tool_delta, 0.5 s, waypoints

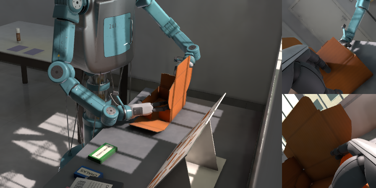R 92 699 1410, 50 14 86, 86 -19 -47, 96, tips 15 -20 119, 21 112 121, 3 113 121. L 206 687 1602, -22 85 -48, 37 53 77, 27, tips 15 -20 125, 14 -80 126, 7 -44 74. Base. Camera 763, 2 42 91, 100 -5 0

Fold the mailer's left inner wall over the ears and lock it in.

R497498502501500502500t501500500i500503497m497496501 L499471491520495499496t500500500i501507499m500500500 B500500500
